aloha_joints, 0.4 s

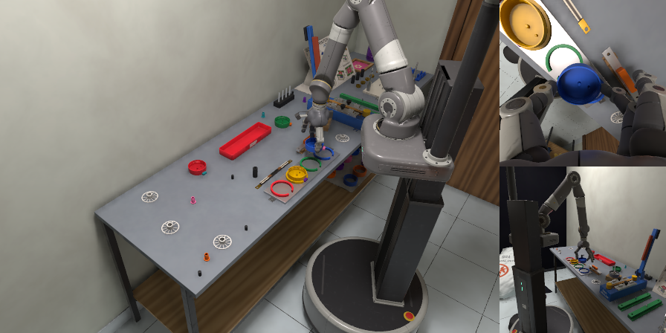R joints 48 32 8 137 -28 13 54, 334 -229 915, 1 -1 -100, 29 -96 2, 77, tips 0 -58 176, 30 96 176, 0 42 178, -30 96 176. Torso joints 877. Base. Camera 355 1282 1949, 14 -77 -62, -98 -18 0
[0.830, 0.562, 0.144, 2.391, -0.488, 0.227, 0.937, 0.50, 0.000, -0.058, 0.176, 0.030, 0.096, 0.176, 0.000, 0.042, 0.178, -0.030, 0.096, 0.176, 0.877, 0.000, 0.000, 0.000]

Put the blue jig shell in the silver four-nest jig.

[0.897, 0.658, 0.029, 2.377, -0.346, 0.111, 1.085, 0.41, 0.000, -0.048, 0.176, 0.030, 0.095, 0.176, 0.000, 0.027, 0.176, -0.030, 0.096, 0.176, 0.877, 0.000, 0.000, 0.000]
